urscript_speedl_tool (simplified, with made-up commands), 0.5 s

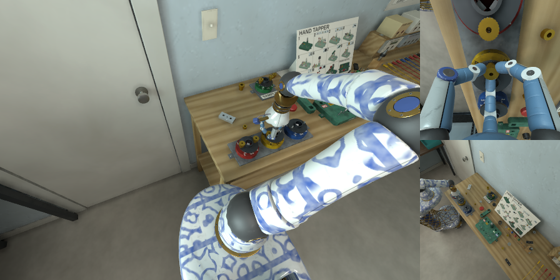R 251 596 452, 1 100 1, 18 -1 98, 18, tips 0 -15 144, 16 9 145, -14 10 145. Base. Head -22 55. Camera 676, 0 82 57, 100 0 0

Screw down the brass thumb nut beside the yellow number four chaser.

speedl(in_tool([0.006, 0.002, 0.000, 0.00, 0.00, 2.09]), a=5)
rq_move(249)
set_thumb([0.000, -0.004, 0.003])
set_index([0.000, 0.000, 0.000])
set_middle([-0.002, 0.000, 0.002])
set_base([0.000, 0.000, 0.000])
set_head([0.00, 0.00])
